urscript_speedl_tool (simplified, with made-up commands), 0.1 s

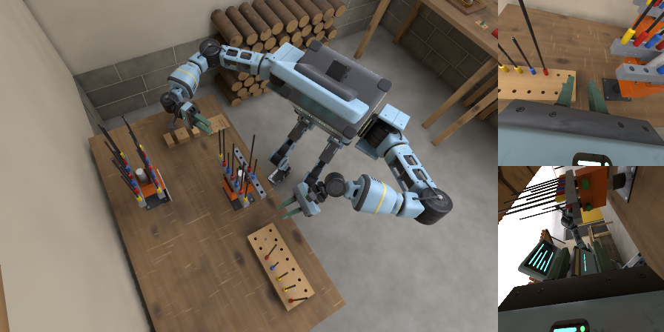R -105 938 670, 82 0 -57, 0 100 0, 44. L 186 939 314, -77 57 -29, -35 0 94, 26. Base. Camera 1876, 6 88 47, 100 -7 0

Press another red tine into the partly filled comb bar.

right: speedl(in_tool([0.000, 0.000, 0.000, 0.00, 0.00, 0.00]), a=5)
right: rq_move(153)
left: speedl(in_tool([-0.089, -0.179, 0.137, 0.05, 0.00, -0.04]), a=5)
left: rq_move(194)
set_base([0.000, 0.000, 0.00])
